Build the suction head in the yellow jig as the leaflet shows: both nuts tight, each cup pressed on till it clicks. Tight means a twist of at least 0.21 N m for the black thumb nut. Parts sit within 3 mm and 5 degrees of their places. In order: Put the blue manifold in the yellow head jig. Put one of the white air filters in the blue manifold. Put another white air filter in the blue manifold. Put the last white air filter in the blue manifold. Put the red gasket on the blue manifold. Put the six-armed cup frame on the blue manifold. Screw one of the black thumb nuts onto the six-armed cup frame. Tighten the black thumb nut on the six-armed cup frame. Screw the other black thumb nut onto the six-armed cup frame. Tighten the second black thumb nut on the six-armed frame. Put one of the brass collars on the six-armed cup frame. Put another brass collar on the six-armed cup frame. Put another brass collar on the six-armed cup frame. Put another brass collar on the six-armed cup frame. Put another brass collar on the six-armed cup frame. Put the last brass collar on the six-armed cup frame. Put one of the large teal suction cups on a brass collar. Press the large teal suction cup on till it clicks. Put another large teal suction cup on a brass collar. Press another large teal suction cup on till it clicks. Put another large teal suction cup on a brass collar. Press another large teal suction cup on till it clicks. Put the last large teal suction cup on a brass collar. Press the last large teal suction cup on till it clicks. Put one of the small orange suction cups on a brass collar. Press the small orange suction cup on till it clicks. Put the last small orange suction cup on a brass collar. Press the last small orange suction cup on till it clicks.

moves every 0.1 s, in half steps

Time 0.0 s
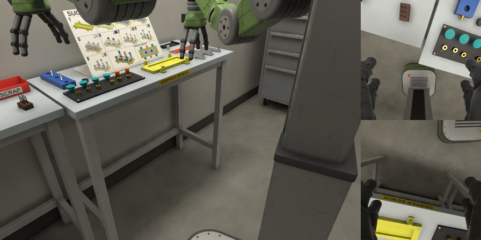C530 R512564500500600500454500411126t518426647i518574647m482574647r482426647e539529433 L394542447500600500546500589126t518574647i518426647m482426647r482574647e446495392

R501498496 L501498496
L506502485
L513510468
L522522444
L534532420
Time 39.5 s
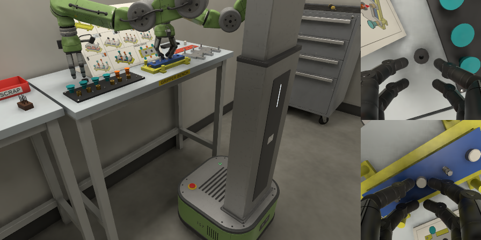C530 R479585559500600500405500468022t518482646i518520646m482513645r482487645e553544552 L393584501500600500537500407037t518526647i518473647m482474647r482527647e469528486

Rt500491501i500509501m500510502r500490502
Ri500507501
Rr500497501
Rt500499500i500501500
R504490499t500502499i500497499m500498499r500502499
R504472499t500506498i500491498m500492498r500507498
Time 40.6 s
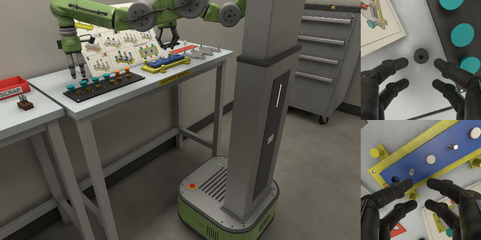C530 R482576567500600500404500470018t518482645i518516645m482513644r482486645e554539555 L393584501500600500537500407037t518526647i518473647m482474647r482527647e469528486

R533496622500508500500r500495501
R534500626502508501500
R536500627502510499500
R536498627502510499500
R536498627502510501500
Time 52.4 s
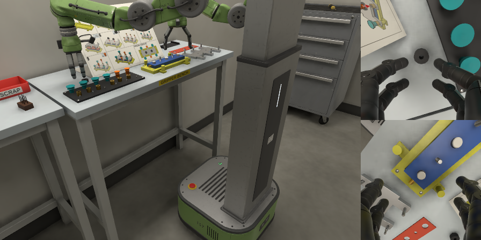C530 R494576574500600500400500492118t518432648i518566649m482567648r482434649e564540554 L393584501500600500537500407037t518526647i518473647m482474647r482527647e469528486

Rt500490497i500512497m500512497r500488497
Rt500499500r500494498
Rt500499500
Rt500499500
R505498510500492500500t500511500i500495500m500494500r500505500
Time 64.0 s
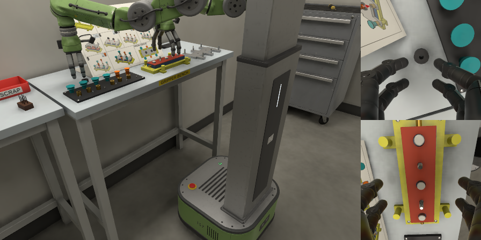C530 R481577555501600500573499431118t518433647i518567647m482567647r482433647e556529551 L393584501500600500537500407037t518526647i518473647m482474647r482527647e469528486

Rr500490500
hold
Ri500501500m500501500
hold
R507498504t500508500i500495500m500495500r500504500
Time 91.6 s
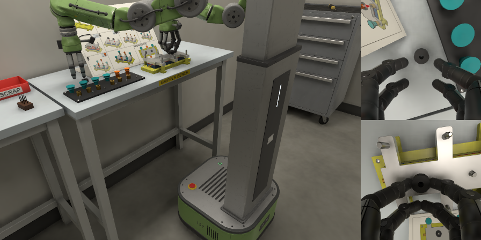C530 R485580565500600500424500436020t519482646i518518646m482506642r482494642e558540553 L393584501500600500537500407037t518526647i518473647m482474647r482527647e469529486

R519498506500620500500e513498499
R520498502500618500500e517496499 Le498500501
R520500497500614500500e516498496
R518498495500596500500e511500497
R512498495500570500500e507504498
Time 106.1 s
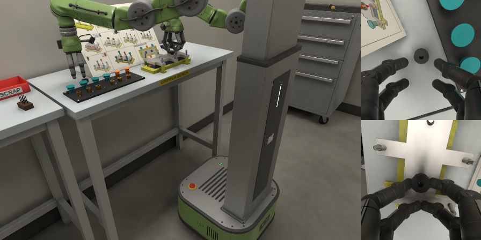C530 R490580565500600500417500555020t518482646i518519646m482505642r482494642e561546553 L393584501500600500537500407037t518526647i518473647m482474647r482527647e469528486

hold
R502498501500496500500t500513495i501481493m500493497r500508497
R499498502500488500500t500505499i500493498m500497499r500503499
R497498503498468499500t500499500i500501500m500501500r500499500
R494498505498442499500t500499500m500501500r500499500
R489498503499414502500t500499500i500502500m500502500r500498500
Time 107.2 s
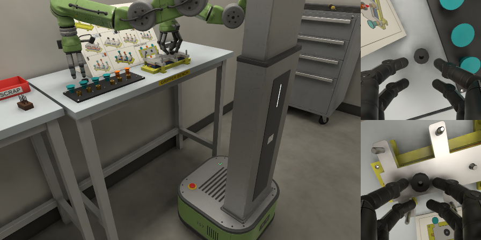C530 R484580565501600500422500438035t519474646i518525647m482518644r482482645e557540553 L393584501500600500537500407037t518526647i518473647m482474647r482527647e469528486

R494498486500384500500t500501501i500499500r500494502
R497498482500382500500t500501500m500504501
R499498481499382502500
R504500480499382502500
R507500483500382500500r500499500
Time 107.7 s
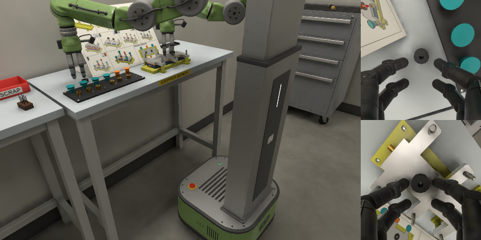C530 R483580561500600500517500401033t519476646i518524647m482524646r482476647e558536552 L393584501500600500537500407037t518526647i518473647m482474647r482527647e469528486

R511500484500382500500
R513498485500382500500
R516498488499384502500
R519498491500384500500
R520498495500382500500
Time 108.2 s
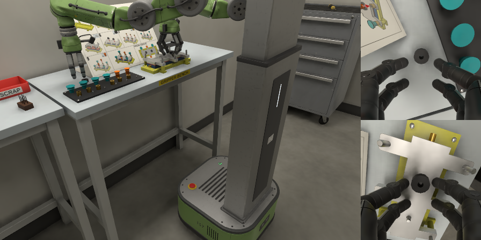C530 R486580557500600500594500467033t519476646i518524647m482524646r482476647e562532551 L393584501500600500537500407037t518526647i518473647m482474647r482527647e469528486

R519500499500382500500
R520500504500382500500
R521500506500382500500
R518498509500386500500e515500500 Le500498500
R514498510500406500500e508504500
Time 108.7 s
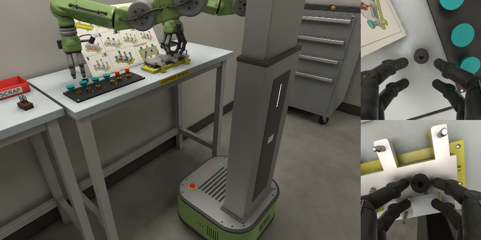C530 R490580558500600500575500566033t519476646i518524647m482524646r482476647e567528551 L393584501500600500537500407037t518526647i518473647m482474647r482527647e469528486

R510498509500430500500e504500501
R505498504500462500500
hold
R502500499500498500500
hold
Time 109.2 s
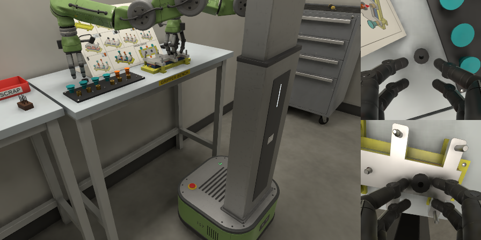C530 R491580559500600500550500587033t519476646i518524647m482524646r482476647e567528551 L393584501500600500537500407037t518526647i518473647m482474647r482527647e469527486

hold
R502498499500512500500t500502500i500497500m500498500r500503500
R501500498500526500500t500508500i500492500m500493500r500509500
R497500495500550500500t500511500i500489500m500489500r500512500
R494498492499572502500t500502500i500496499m500497500r500504499
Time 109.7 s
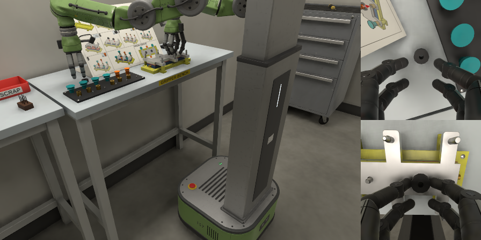C530 R491580558500600500570500571024t519480647i518520648m482517646r482484647e567529551 L393584501500600500537500407037t518526647i518473647m482474647r482527647e469527486

R492500491500594500500t500506497i500488495m500492497r500509496
R490500493500606500500t500512494i500479491m500485493r500515492
R487498496500612500500t500516493i500476489m500481491r500518491
R484498499500614500500t500519493i500475489m500484493r500516493
R485498502500614500500r500511495
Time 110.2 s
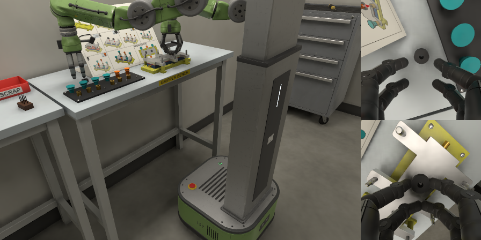C530 R487580557500600500598499482021t518481646i518518646m482506642r482495641e562534551 L393584501500600500537500407037t518526647i518473647m482474647r482527647e469527486

R486498506501614502500r500510496
R487498509502614501500
R490498512500612500500
R492498514500612500500
R495498517500614500500
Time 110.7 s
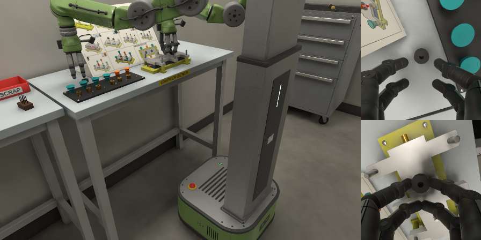C530 R483580560500600500536500407021t518482646i518519646m482506642r482495642e557539552 L393584501500600500537500407037t518526647i518473647m482474647r482527647e469527486

R499498518500614500500
R503498518500614500500e493508504
R507498519500614500500e499502504
R510498517500612500500e503500503
R513498514502612501500e506498502
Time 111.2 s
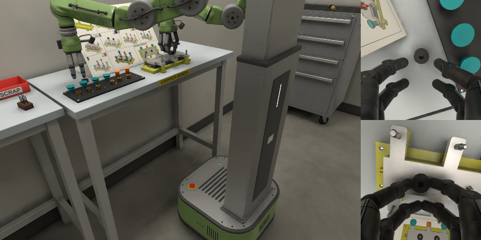C530 R484580564500600500439500421021t519482646i518519646m482506642r482495642e557541553 L393584501500600500537500407037t518526647i518473647m482474647r482527647e469527486

R515498513502614501500e508498500
R518498509500614500500e510500501
R519498506500612500500e511502499
R520498502500612500500e515498498 Le498502499
R521498500500610500500e517494499 Le498504499
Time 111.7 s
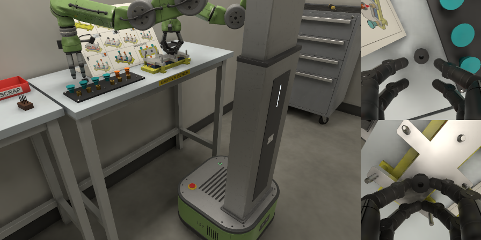C530 R488580566500600500401500511021t519482646i518519646m482506642r482495642e560541553 L393584501500600500537500407037t518526647i518473647m482474647r482527647e469527486

R518498497500592500500e511500497
R511498497500566500500e505506497
R509498498500536500500e501504498
R504498499e500500500
Re498500499
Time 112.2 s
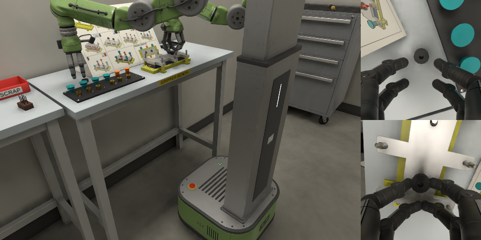C530 R490580565501600500413500550021t519482646i518519646m482506642r482495642e562541553 L393584501500600500537500407037t518526647i518473647m482474647r482527647e469528486

hold
hold
R502498501499496502500t500513495i500481493m500492497r500508497
R502498501499488502500t500504499i500493498m500497499r500503499
R499498502500468500500t500499500i500501500m500501500r500499500
R494498505500444500500t500499500i500501500r500499500
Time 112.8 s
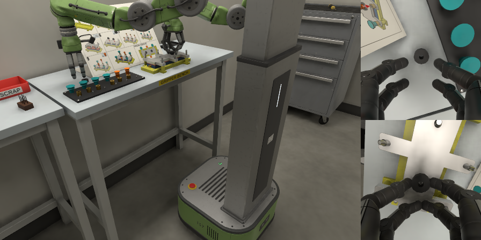C530 R489580566500600500408500540023t519481647i518520647m482507643r482494642e562541553 L393584501500600500537500407037t518526647i518473647m482474647r482527647e469528486

R489500503500416500500t500498500i500501500m500502500r500498500
R485500500500396500500t500498500i500502500m500502500r500498500
R486498498500386500500t500495500i500505500m500508501r500492501
R487498494500384500500t500495500i500505500m500511503r500487503
R488498490500384500500t500497500i500503500m500512503r500487503
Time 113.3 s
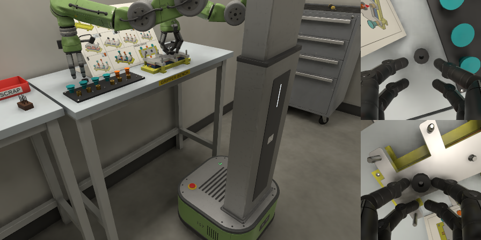C530 R485580566501600500412501453033t519475647i518524647m482514644r482487643e559537553 L393584501500600500537500407037t518526647i518473647m482474647r482527647e469528486

R489500487500384500500t499500500i500501500m500509503r500490503
R492500485499384502500t500501500i500499500r500494502
R496498484499384502500m500503501r500496501
R499498483500384500500
R503498482500384500500
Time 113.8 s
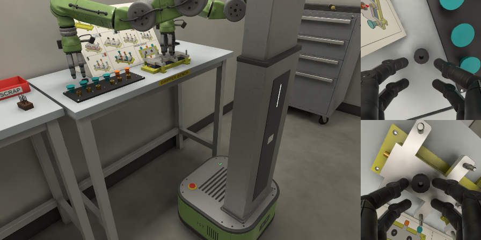C530 R483580562500600500497500400033t519475647i518525647m482523647r482476646e558533552 L393584501500600500537500407037t518526647i518473647m482474647r482527647e469528486

R507500483500384500500m500501500
R511500484500384500500
R515498485500386500500
R516498488500384500500
R519498491500384500500
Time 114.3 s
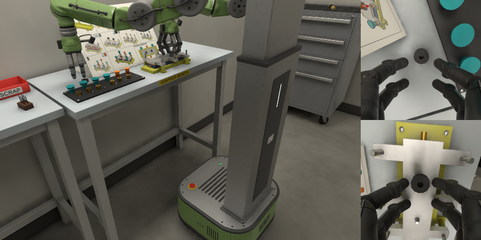C530 R485580558500600500585500448033t519475647i518524647m482524647r482476646e561529551 L393584501500600500537500407037t518526647i518473647m482474647r482527647e469528486

R520500495500384500500e517494499
R521500498498384499500e517500499
R520498502498384499500e515506500
R519498507500384500500e515506500
R518500511500384500500e513502499
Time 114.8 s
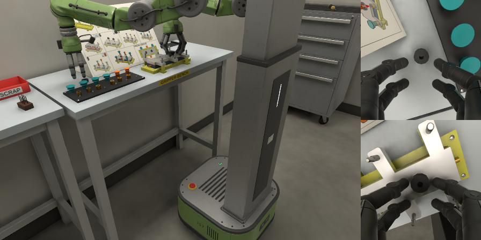C530 R490580558500600500588500548033t519475647i518524647m482524647r482476646e566529551 L393584501500600500537500407037t518526647i518473647m482474647r482527647e469528486

R515498513500384500500e510500501
R513500514500388500500e508500502
R509500511500408500500e504504501
R505498510500432500500e499502502
R505500506500464500500e499500502
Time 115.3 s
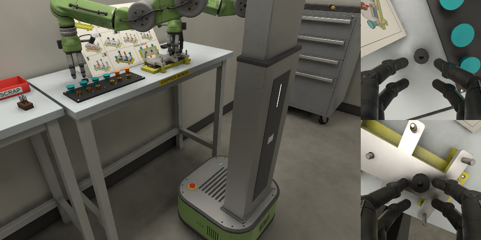C530 R492580560500600500523500597033t519475647i518524647m482524647r482476646e568529551 L393584501500600500537500407037t518526647i518473647m482474647r482527647e469528486

R503500503500488500500
R504500499500498500500
hold
R502498499t500503500i500497500m500497500r500502500
R502498501500502500500t500509500i500491500m500492500r500508500
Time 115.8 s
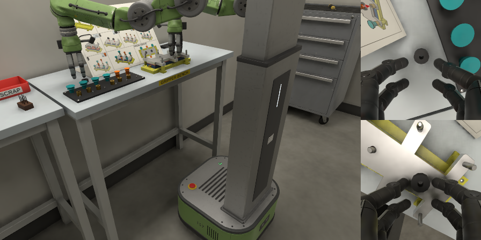C530 R492580561500600500513500599033t519475647i518524647m482524647r482476646e568529551 L393584501500600500537500407037t518526647i518473647m482474647r482527647e469528486

R502498499500506500500t500512500i500489500m500489500r500512500
R502500499500508500500t500505498i500493498m500493498r500507498
R502500499500512500500t500509496i500485494m500488495r500512495
R501500496500530500500t500515493i500476489m500482491r500517491
R500498492500552500500t500516493i500476489m500483492r500517492
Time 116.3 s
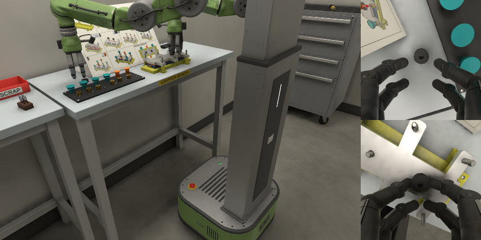C530 R492580561500600500521500598021t519481647i518518647m482511644r482489643e568529551 L393584501500600500537500407037t518526647i518473647m482474647r482527647e469528486

R497498489499582502500t500519492i500474488m500487494r500513494
R492498485499606502500
R489498487500618500500i500475489r500511496
R486498490500620500500t500518493i500474489
R485498494500620500500
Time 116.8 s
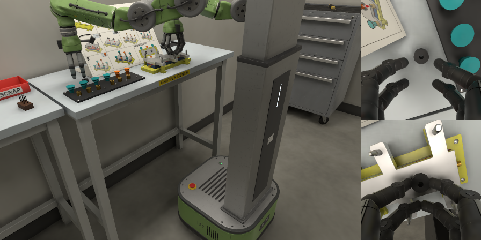C530 R489580557500600500592500539020t519482646i518518646m482506642r482494642e565534551 L393584501500600500537500407037t518526647i518473647m482474647r482527647e469528486

R484498497500616500500
R487498501500596500500
R493498502500570500500
R498498501500538500500
hold
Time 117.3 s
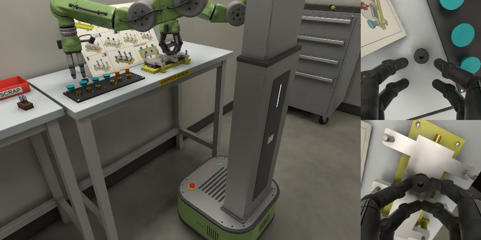C530 R486580557500600500594500467020t518482647i518518647m482506642r482495642e560538551 L393584501500600500537500407037t518526647i518473647m482474647r482527647e469528486

hold
R502498501502510501500t500522490i500469484m500484491r500515491
R499498502502524501500t500532482i500457472m500471480r500528480
R497498503500536500500t500535480i500454468m500468477r500531477
R497498503500542500500t501535479i500452467m500467476r500532477
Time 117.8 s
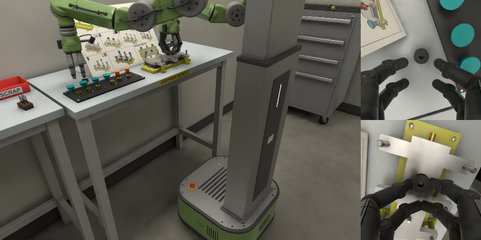C530 R485581557500600500590500456019t518483646i518518646m482505641r482495641e560538551 L393584501500600500537500407037t518526647i518473647m482474647r482527647e469528486

R499498504500536500500
R501498502500524500500m500468477
R501498502500518500500
R501498502500518500500
R501498502499518502500
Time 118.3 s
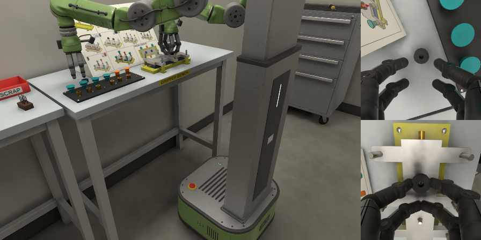C530 R484581558500600500575500433019t518483646i518518646m482504641r482495641e558539552 L393584501500600500537500407037t518526647i518473647m482474647r482527647e469528486

R501498502499520502500
R501498504500530500500
R501498504500540500500
R501498504502536501500
R501498502502526501500
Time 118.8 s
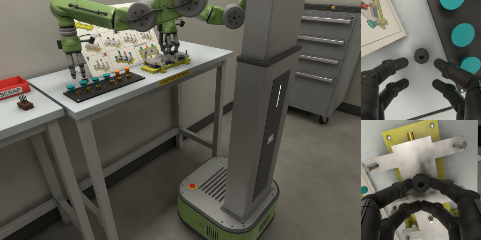C530 R484581559500600500555500416019t518483646i518518646m482504641r482495641e558541552 L393584501500600500537500407037t518526647i518473647m482474647r482527647e469528486

R501498502500518500500
R503498503500518500500
R503498503500518500500
R501498502500518500500
R501498502500518500500
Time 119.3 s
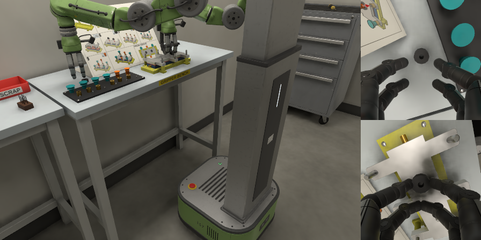C530 R483581560500600500541500409019t518483646i518518646m482504641r482495641e557541552 L393584501500600500537500407037t518526647i518473647m482474647r482527647e469528486

R503498503500518500500
R503498503500518500500e498494499
R502498499500498500500t501534480i499452467
Ri499452467
Ri499452467
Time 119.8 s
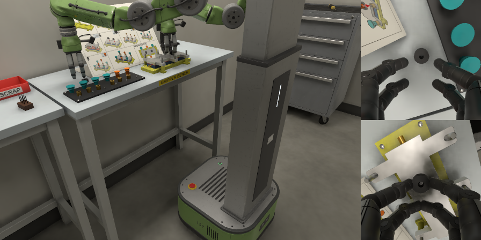C530 R483581560500600500537500407019t518483646i518518646m482504641r482495641e557540552 L393584501500600500537500407037t518526647i518473647m482474647r482527647e469528486

Ri498452467
Ri498452467
R502498501500504500500i498452467
R503498503500516500500i498452467
R503498505500530500500i498452467
R503498505502538501500i498452467
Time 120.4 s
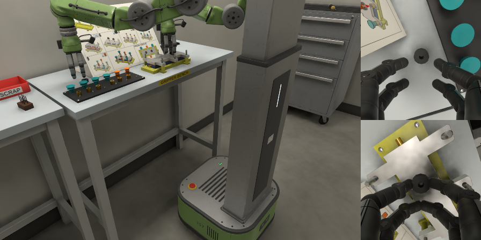C530 R483581560500600500528500404019t517483646i518518646m482504641r482495641e556541552 L393584501500600500537500407037t518526647i518473647m482474647r482527647e469528486

R503498505502538501500i498452467
R503498503500526500500i498452467
Rt502534480i498452467
Ri498452467
Ri497452467
R502498501500504500500i497452467
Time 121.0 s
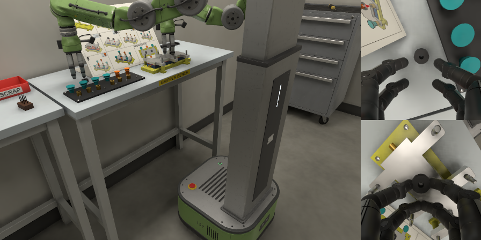C530 R483581561500600500511500401019t517483646i518518646m482504641r482495641e556541552 L393584501500600500537500407037t518526647i518473647m482474647r482527647e469528486

R501498502500512500500i497452467
R503498503500518500500i497452467
R503498503500514500500i497452467
R502498501i497452467
Ri497452467
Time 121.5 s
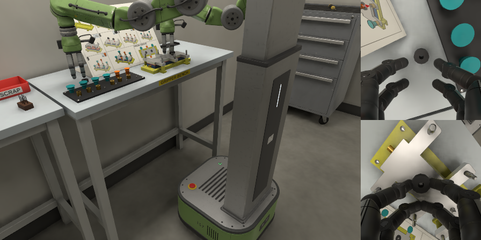C530 R483581561500600500504500400019t517483646i518518646m482504641r482495641e556542553 L393584501500600500537500407037t518526647i518473647m482474647r482527647e469528486

Ri496452467
R502498501501506502500t503534480i496452467
R503498503501512502500i496452466
R503498503500518500500i496452466
R503498503500516500500i496452466
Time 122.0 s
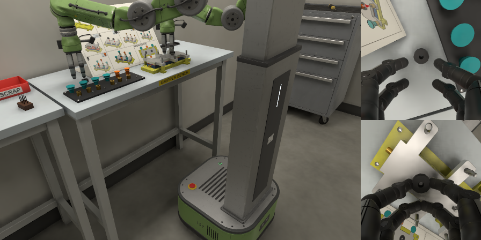C530 R483581562500600500496500400019t518483646i518518646m482504641r482495641e556542553 L393584501500600500537500407037t518526647i518473647m482474647r482527647e469528486

Ri496452466e500486500
R502498501500504500500i496452466
Ri496452466
Ri495452466
Rt501527487i497461478m500475484r500525484
Rt500510497i498485495m500491496r500509496
Rt500499500i500500501m500500501r500500501
Rt501499500i500501500m500501500r500499500
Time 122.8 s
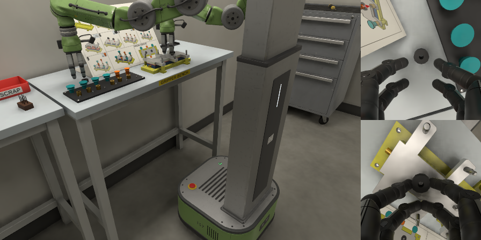C530 R483580562500600500495500400021t517482647i518519647m482506643r482494642e556541553 L393584501500600500537500407037t518526647i518473647m482474647r482527647e469528486

Rt501498499i500501499m500501499r500499499
Rt500498499i500501499m500501499r500499499
Rt500495500i500504500m500508501r500492501
Rt500494500i500505500m500513503r500488503
Rt501497501m500513504r500487504
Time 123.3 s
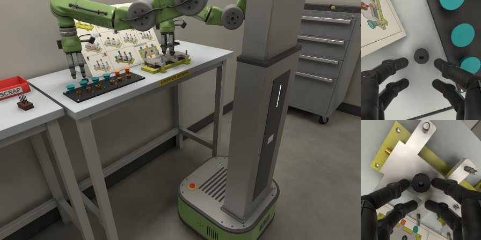C530 R483580562500600500494500400033t518475646i518525647m482515644r482485644e556541553 L393584501500600500537500407037t518526647i518473647m482474647r482527647e469528486

Ri500501500m500510503r500490503
Rm500506502r500494502
Rm500504501r500496501
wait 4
R504496501
R504478501
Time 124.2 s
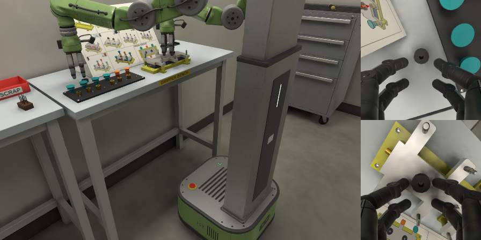C530 R483580562500600500494500400033t519475647i518525647m482524647r482476647e556541553 L393584501500600500537500407037t518526647i518473647m482474647r482527647e469528486

R505460504
R515458519
R530466542
R547480574
R559492598
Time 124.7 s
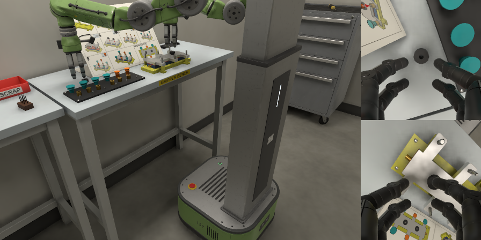C530 R488572570499600500494500400033t519476647i518525647m482524647r482476647e559536554 L393584501500600500537500407037t518526647i518473647m482474647r482527647e469528486

R568498609
R571500614
R572500617
R570500616
R567500607
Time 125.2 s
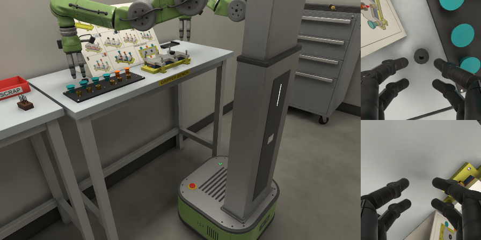C530 R506572600499600499494499400033t519476647i518525647m482524647r482476647e566534558 L393584501500600500537500407037t518526647i518473647m482474647r482527647e469528486

R560500594
R547500574
R533500551
R517500526
hold
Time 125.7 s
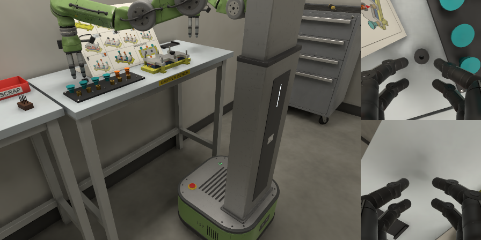C530 R516572617499600500494499400033t519476647i518525647m482524647r482476647e566533563 L393584501500600500537500407037t518526647i518473647m482474647r482527647e469528486

hold
hold
hold
hold
R500500500
hold
